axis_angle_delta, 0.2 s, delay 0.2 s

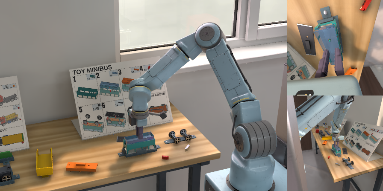R 324 -386 76, 1 -1 -100, 0 100 -1, 15. Camera 876 1131 1016, -32 -85 -43, -94 35 0

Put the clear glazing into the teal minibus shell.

position: 0.0 0.0 -1.0; gripper: 1.8
